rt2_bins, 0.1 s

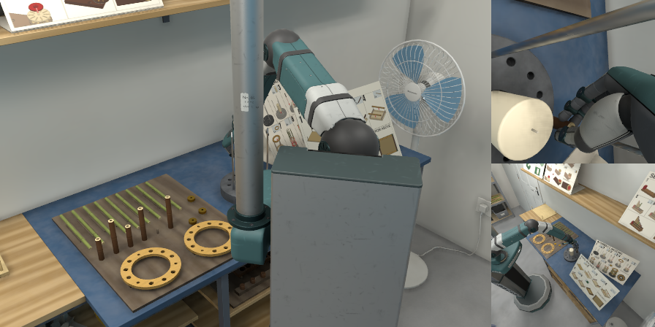R 632 357 952, 38 -34 -86, 21 94 -28, 9, tips 16 34 125, 24 56 126, 6 59 126. Base. Camera -846 -12 1764, 85 21 -48, 23 -97 -2

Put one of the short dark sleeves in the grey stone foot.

0 128 128 128 128 128 128 236 128 124 129 129 131 129 128 131 129 128 128 128
